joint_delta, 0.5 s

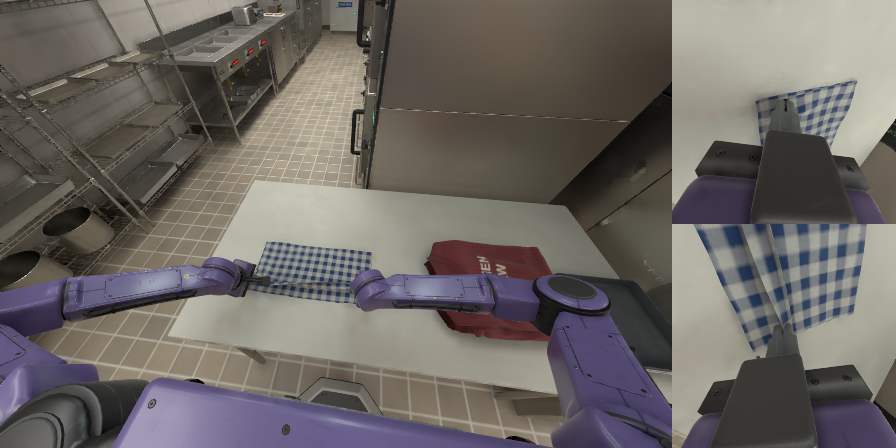R joints 71 29 77 115 -113 -93 33, 431 -36 25, 42 1 -91, 91 1 42, 2. L joints 98 83 45 129 -125 -57 163, 417 319 23, 42 0 -91, 89 -16 42, 2. Torso joints 829. Base. Head 8 50. Camera 127 11 690, 64 9 -77, 14 -99 0

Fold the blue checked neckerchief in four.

R517491522450624516423532 L529452508455688451427532 B500500500
